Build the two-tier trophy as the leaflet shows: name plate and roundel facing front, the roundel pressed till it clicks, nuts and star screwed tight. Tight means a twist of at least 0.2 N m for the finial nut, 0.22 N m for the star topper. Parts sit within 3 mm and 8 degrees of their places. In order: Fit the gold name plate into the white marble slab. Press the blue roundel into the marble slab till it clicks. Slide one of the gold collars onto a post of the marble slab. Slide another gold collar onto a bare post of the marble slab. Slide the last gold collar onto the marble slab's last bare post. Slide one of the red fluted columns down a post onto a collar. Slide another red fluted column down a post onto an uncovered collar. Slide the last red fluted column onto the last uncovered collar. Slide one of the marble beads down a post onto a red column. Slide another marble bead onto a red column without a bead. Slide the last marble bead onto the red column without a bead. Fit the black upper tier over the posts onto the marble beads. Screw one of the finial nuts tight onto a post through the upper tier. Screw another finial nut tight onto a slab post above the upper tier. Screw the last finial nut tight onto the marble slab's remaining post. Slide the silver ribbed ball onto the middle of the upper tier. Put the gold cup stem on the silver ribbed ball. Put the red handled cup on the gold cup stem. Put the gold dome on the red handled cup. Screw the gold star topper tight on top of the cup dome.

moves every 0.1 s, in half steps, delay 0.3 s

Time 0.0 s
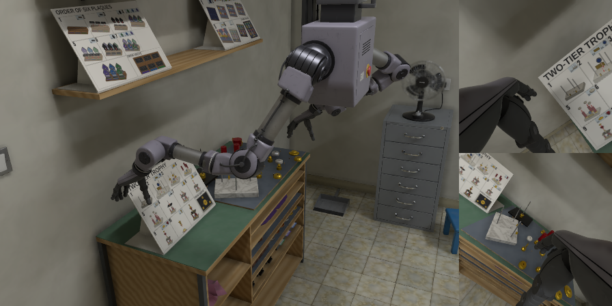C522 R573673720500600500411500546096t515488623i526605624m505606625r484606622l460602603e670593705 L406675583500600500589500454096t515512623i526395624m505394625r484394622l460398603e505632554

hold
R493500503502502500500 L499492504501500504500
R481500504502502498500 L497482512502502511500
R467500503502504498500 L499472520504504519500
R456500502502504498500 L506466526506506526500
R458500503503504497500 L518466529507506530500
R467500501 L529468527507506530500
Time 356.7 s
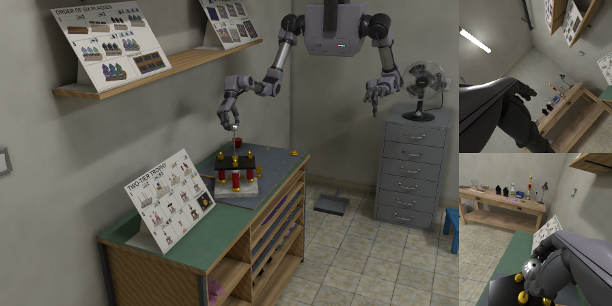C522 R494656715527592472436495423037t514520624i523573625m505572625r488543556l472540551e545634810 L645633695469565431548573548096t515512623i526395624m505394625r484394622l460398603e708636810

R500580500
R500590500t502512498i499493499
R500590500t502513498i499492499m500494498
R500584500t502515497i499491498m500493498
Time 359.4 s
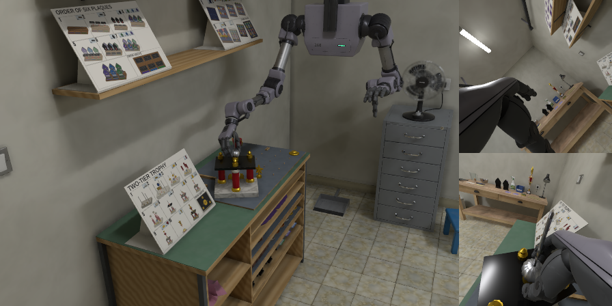C522 R494688715527592472436495423052t515514624i523580625m505580626r489540565l473538558e548635809 L645633695469565431548574548096t515512623i526395624m505394625r484394622l460398603e708636810

R498396500
R498384502
R493410521
R485458556502500498500
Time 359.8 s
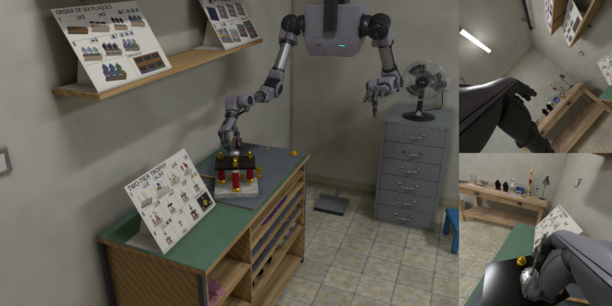C522 R494675715526592472436495423051t515514624i523580625m505580626r489540566l473538559e547636811 L645633695469565431548573548096t515512623i526395624m505394625r484394622l460398603e708636810

R479516583505500497500
R475552589503500495500
R476570585
R476576587503500497500
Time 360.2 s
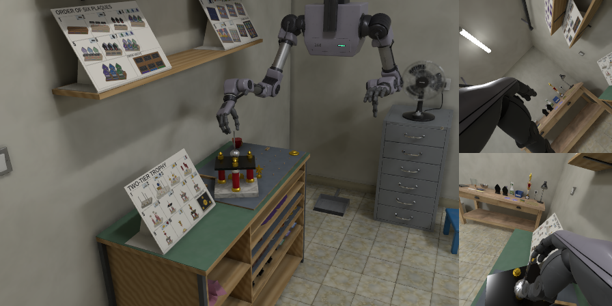C522 R492660720526592472436495424051t515514624i523580625m505580626r489540566l473538559e544636816 L645633695468565431548574548096t515512623i526395624m505394625r484394622l460398603e708636810

R475578589503500497500
R474576586503500497500
R476576587503500497500
R478570579
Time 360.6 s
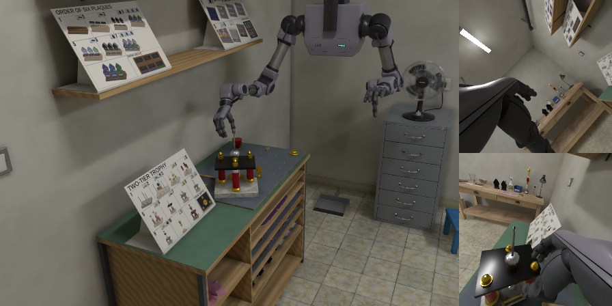C522 R487675740529592474436499423051t515514624i523580625m505580626r489540566l473538559e538636838 L645633696468565431548573548096t515512623i526395624m505394625r484394622l460398603e708636810

R483558566502500498500
R487542548
R492522527
R495512513
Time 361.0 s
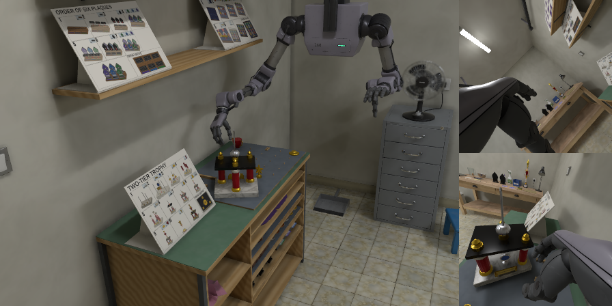C522 R483688755531592476436501423051t515514624i523580625m505580626r489540566l473538559e535634848 L645633695468565431548573548096t515512623i526395624m505394625r484394622l460398603e708636810

hold
hold
hold
hold
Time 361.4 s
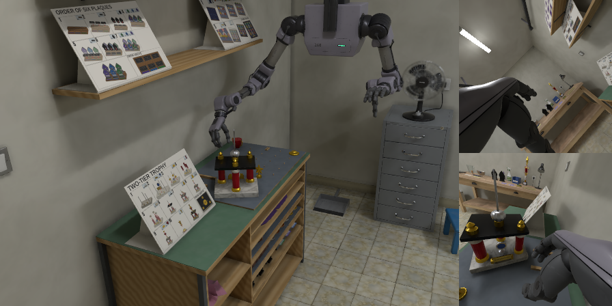C522 R480694762531592476436502423051t515514624i523580625m505580626r489540566l473538559e534633852 L645633695469565431548573548096t515512623i526395624m505394625r484394622l460398603e708636810

hold
Rt500497501i500504501m500495498
Rt500489501i501512502m500479487
Rt500481500i501517501m500466468
Rt501479498i502518499m500471460
Rt500484498i501513498m500485467
hold
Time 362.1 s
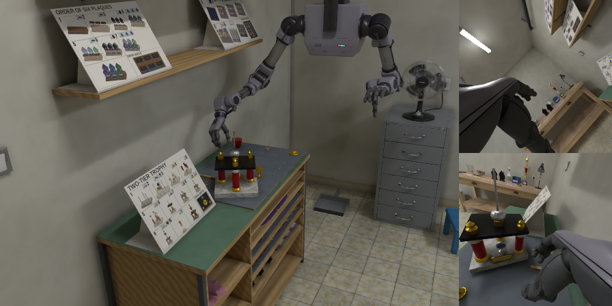C522 R480694762531592476436502423054t515510625i524585627m505572622r489540566l473538559e534633852 L645633695469565431548574548096t515512623i526395624m505394625r484394622l460398603e708636810

Rm500498493
Rm500500495
hold
Rm500501497
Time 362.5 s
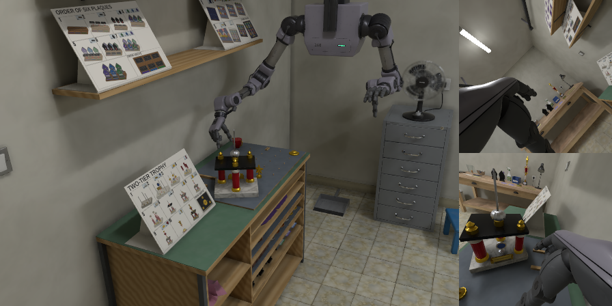C522 R480694762531592476436502423070t515489623i526603625m505544580r489540566l473538559e534633852 L645633695469565431548574548096t515512623i526395624m505394625r484394622l460398603e708636810

R499502504t500507501i500498500
R496512516t500511501i499495500
R491528531502502500500t500513501i499492500
R485544548503506503500t500511498i499493499
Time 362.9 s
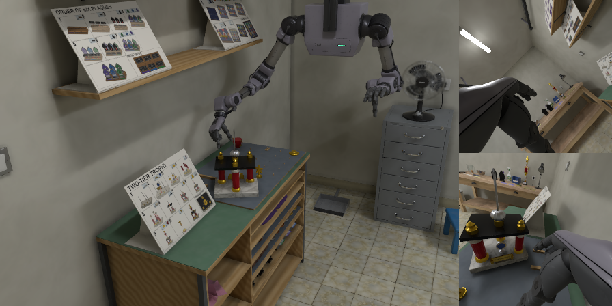C522 R480694762531592476436502423071t515488623i526603625m505544575r489540566l473538559e534633852 L645633695469565431548574548096t515512623i526395624m505394625r484394622l460398603e708636810

R482554561503508503500t500511493
R479564573503508505500t500511488i499495497
R479566575503508505500t500510486i499493493
R478568577505508505500t500510491i499491489
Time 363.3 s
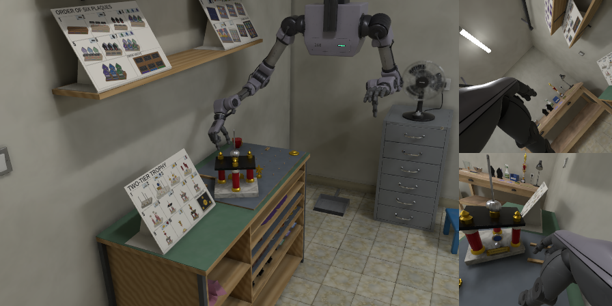C522 R478702771529593477433503426047t515505622i525591626m505544574r489540566l473538559e534632856 L645633695469565431548574548096t515512623i526395624m505394625r484394622l460398603e708636810

R479566573505508505500t500504495i499491486
R478562567503508505500t500504499i499491491
R483554556503508503500t500504500i500501501
R488544534t501507499i500499502m500500499r500500499l500500499
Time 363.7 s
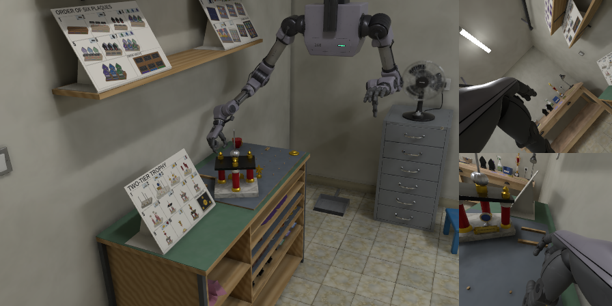C522 R473714785526594478430502429031t515517609i524581617m505544574r489540566l473538559e534632859 L645633695469565431548573548096t515512623i526395624m505394625r484394622l460398603e708636810

R494532515t500501500i500500498m500499500r500500501l500500501
R500516502i500497496m500499500
Ri500498497m500500501r500500501l500500501
Ri500497499
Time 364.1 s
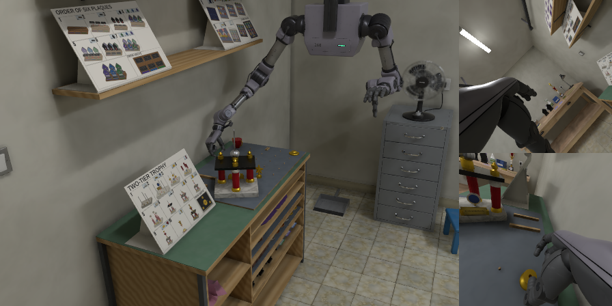C522 R470725795523595478427502432024t516522608i524578614m505544574r489540565l473538559e533631857 L645633696469565431548573548096t515512623i526395624m505394625r484394622l460398603e708636810

R500500500t500502499i500497499m500501500r500500499l500500499
R500504500t500500499i500498500r500500499
R502516500t500499500r500501500
R502528500t500499500r500500501
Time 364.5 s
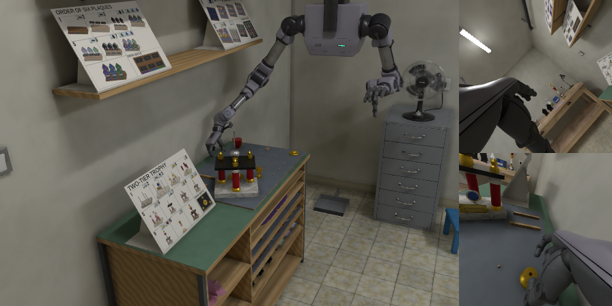C522 R470726795523595479427502432023t515520608i523573609m505544575r489540566l473538560e533632855 L645633695469565431548574548096t515512623i526395624m505394625r484394622l460398603e708636810

R502536500
R500534500
R500528502
R500518500
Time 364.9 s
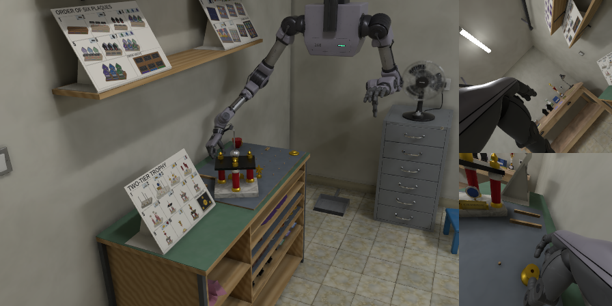C522 R471730795523595479427502432023t515520608i523573610m505544574r489540566l473538559e532632852 L645633695469565431548573548096t515512623i526395624m505394625r484394622l460398603e708636810

hold
R500502500
Rt500501500i500499500
Rt500504500i500496500
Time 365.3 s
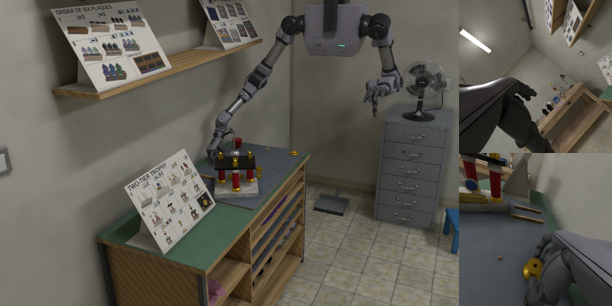C522 R471735795523595478427502432023t515520608i523573610m505544574r489540567l473538559e530631843 L645633695469565431548574548096t515512623i526395624m505394625r484394622l460398603e708636810

Rt500505500i499495500
Ri499495500
Ri499495500
Ri499495500
Rt500501500i499495500
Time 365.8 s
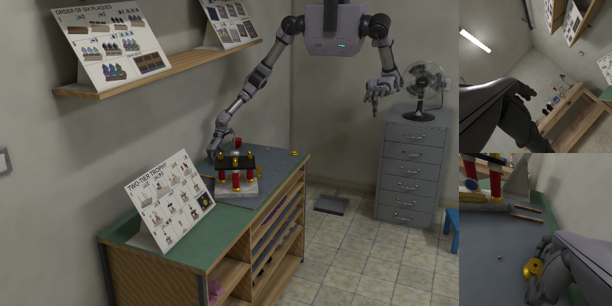C522 R471735795523595479427502432017t515524608i523569610m505544574r489540567l473538559e529631843 L645633695469565431548573548096t515512623i526395624m505394625r484394622l460398603e708636810

Rt500498500i500499499
Rt501503499i500497498m500500499r500500498l500500499
Rt501507498i500494497m500500497r500500497l500500497
Rt501510497i499492496
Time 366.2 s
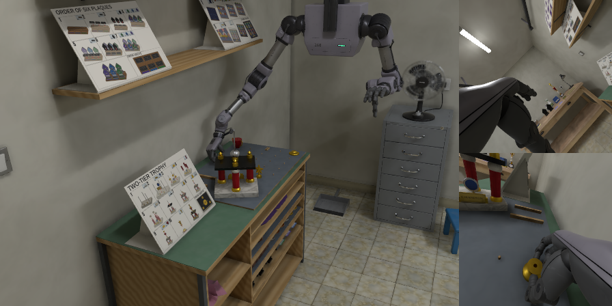C522 R471735795523595479427502432014t515525608i522564610m505544574r489540567l473538559e529631843 L645633695469565431548573548096t515512623i526395624m505394625r484394622l460398603e708636810

R500494500m500500497r500500497
R500480500t501510497i499491496m500500497r500500497l500500498
R500466502i499491497m500500497l500500498
R500456502m500500497r500500497l500500498
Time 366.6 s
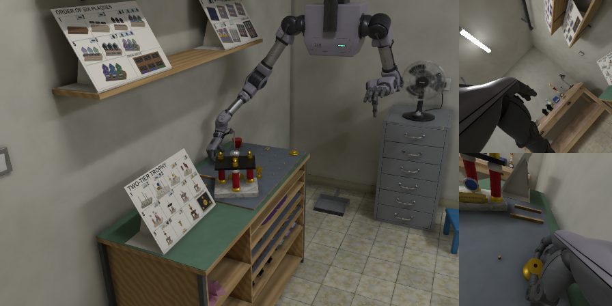C522 R471735795523595479427502432012t515526608i522563609m505544572r489540564l473538557e529631843 L645633695469565431548573548096t515512623i526395624m505394625r484394622l460398603e708636810

R500458500m500500497l500501498
R500468498m500500497r500501497l500501498
R500484498
R500494500m500500497r500501498l500501498
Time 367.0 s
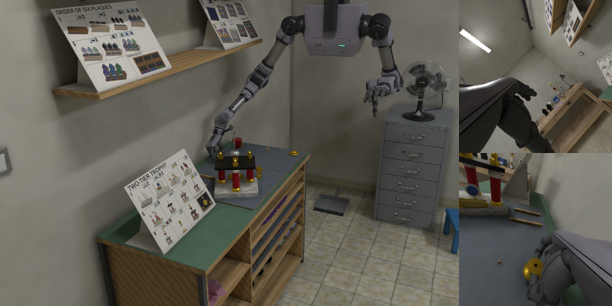C522 R471729795523595479427503432011t515527607i522563609m505544568r489540561l473538554e532632852 L645633695469565431548573548096t515512623i526395624m505394625r484394622l460398603e708636810

hold
Rm500501498r500501498
hold
R508490494
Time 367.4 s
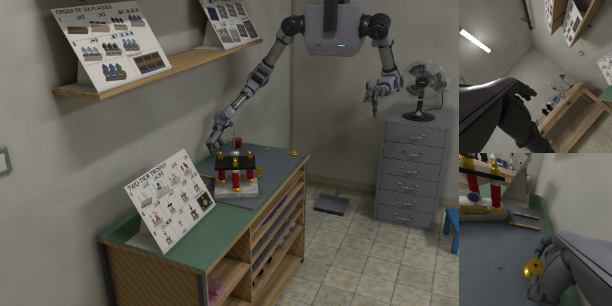C522 R471725795523595479427503432011t515528608i522563609m505544565r488541558l473539552e533632857 L645633695469565431548573548096t515512623i526395624m505394625r484394622l460398603e708636810

R520478484
R537462472500498500500
R551446458
R557436449498496500500
